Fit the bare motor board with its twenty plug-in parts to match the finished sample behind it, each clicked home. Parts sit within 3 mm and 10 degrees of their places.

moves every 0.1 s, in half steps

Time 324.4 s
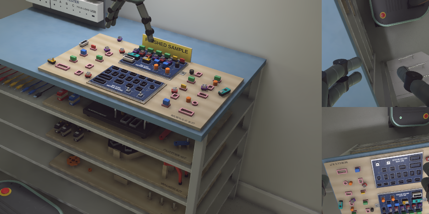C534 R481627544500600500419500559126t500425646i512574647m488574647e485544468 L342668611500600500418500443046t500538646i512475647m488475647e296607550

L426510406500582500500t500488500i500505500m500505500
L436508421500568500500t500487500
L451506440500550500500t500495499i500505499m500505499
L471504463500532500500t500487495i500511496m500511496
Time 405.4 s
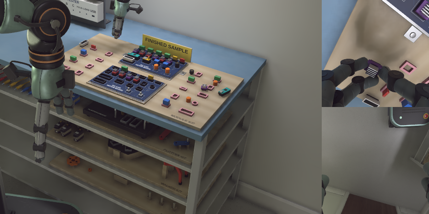C534 R451627420500600500513500599126t500425646i512574647m488574647e386544381 L464680648486599506500506400005t500512644i512482647m488498642e403583646

L488496373500510500500t500489495i500518493m500499500
L489496375500512500500t500489496
L489500375499512499500t500490496m500498501
L489502377500510500500t500491496i500520492
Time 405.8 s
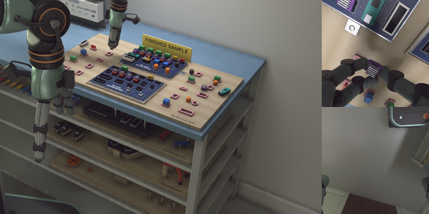C534 R451627420500600500513500599126t500425646i512574647m488574647e386544381 L462679623487599508492507401006t500513644i512482647m488497642e397595635

L489504380500510500500t500491496i500518493m500498501
L491504390500510500500
L491508411499508501500t500492497
L492512437499506501500
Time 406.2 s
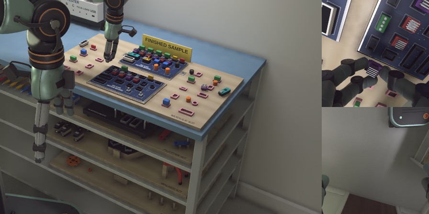C534 R451627420500600500513500599126t500425646i512574647m488574647e386544381 L461681600487599508486506401007t500513644i512483647m488496643e392609613

L497518470
L498526490t500492497i500516494
L499522501m500499501
L497516503t500493497
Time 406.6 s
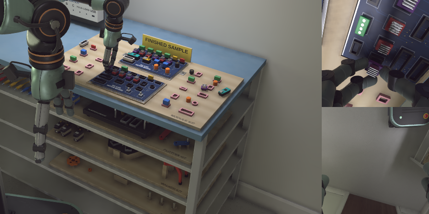C534 R451627420500600500513500599126t500425646i512574647m488574647e386544381 L461685596486599508485506401007t500514645i512483647m488496643e392612606

hold
L499502501i500515494m500499500
Lt500496499i500512496m500496501
Lt500499500i500509497m500494502
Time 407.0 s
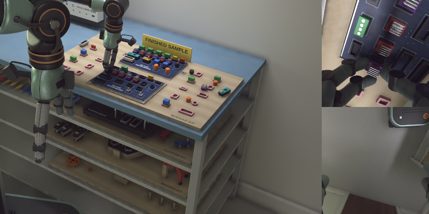C534 R451627420500600500513500599126t500425646i512574647m488574647e386544381 L461686596487599508485506401009t500515645i512484647m488494644e392612606

L499500501501500499500
L497502500505498497500t500497499m500497501
L496504496508496494500t500495498
L494506497507496495500
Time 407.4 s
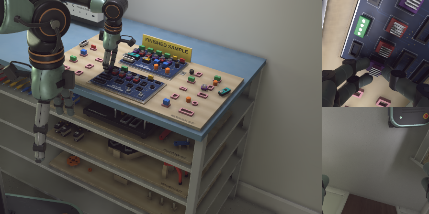C534 R451627420500600500513500599126t500425646i512574647m488574647e386544381 L461687596489599511486510401013t500517646i512485647m488489645e391612604

L492508500t500494498m500501500
L495508503i500509497m500502500
Lt500493498i500510496m500503499
Lt500492498i500512496m500503499
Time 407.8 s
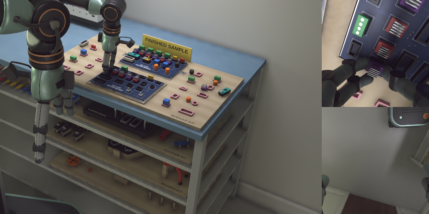C534 R451627420500600500513500599126t500425646i512574647m488574647e386544381 L460688596489599513487511401011t500516645i512484647m488491645e390612602

Lt500491497m500503499
Lt500490496i500514495m500503498
Lm500503499
Li500514495
